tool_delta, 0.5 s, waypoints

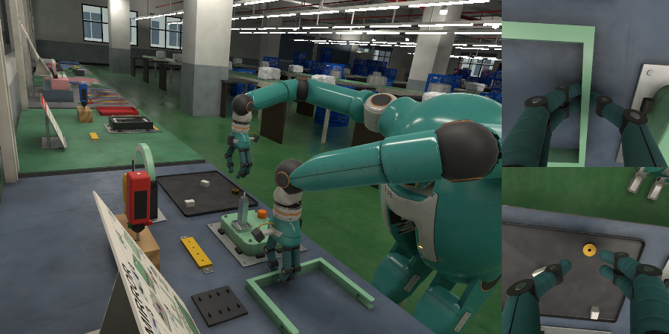R -15 397 1136, -1 100 1, 64 1 -76, 37, tips 0 -28 145, 12 27 147, -12 27 146. L 105 464 655, 0 100 -1, -52 0 86, 5, tips 0 11 145, 12 -11 146, -12 -11 146. Base. Camera 483, 3 31 95, 100 -9 0

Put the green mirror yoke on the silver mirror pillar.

R500500500500500500501t500500500i500499500m500499500 L495505468501505504495t500475486i500520491m500518491 B500500500
